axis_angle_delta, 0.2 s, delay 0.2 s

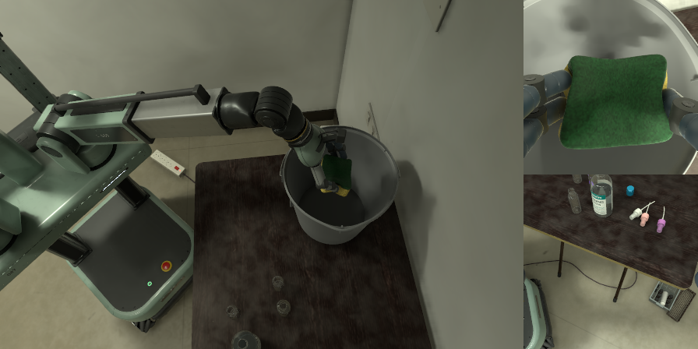R 649 -263 335, 26 72 -64, 95 -32 3, 126, tips 0 -75 146, 12 74 147, -12 74 147. L 686 491 327, 47 27 -84, 49 -87 -1, 64, tips 0 44 145, 12 -37 146, -12 -38 147. Camera 862 130 1066, -36 30 -89, 75 66 -8

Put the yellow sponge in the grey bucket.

right position: 0.0 0.0 0.0
left position: -1.9 2.3 -0.9; rotation: -0.81 0.58 -0.08 1.3; gripper: 5.0; thumb: 0.0 -0.4 0.0; index: 0.0 0.2 0.0; middle: 0.0 0.4 0.0
